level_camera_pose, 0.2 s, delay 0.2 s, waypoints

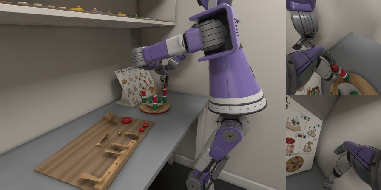R 184 329 1429, -5 91 42, -12 -42 90, 96, tips 15 -12 123, 21 106 124, 4 106 125, -13 107 122. L 145 343 1174, -1 100 3, -57 2 -82, 29, tips 15 -24 125, 24 -68 126, 6 -68 125, -10 -43 56. Base. Camera 501, -1 33 94, 100 4 0
R546582607495591542488458590096t500500500i500500500m500500500r500500500 L536586544499600503443502418029t500500500i500500500m500500500r500500500 B500500500

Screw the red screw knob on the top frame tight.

L536586544499600503504503400029t500501500i500498500r500503507
